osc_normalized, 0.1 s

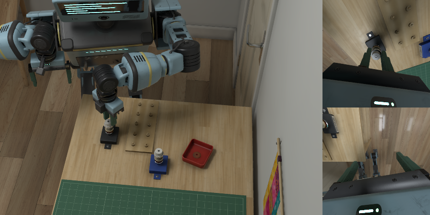R 379 -206 176, 0 0 -100, 0 -100 0, 110. L 510 -16 92, 0 1 -100, 80 59 0, 28. Base. Camera 1732 -7 1560, -65 9 -76, 13 99 1

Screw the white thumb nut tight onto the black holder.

[0.000, 0.000, 0.000, 0.000, 0.000, 0.000, -1.00, 0.044, -0.008, 0.000, 0.000, 0.000, 0.000, 0.51, 0.000, 0.000, 0.000]
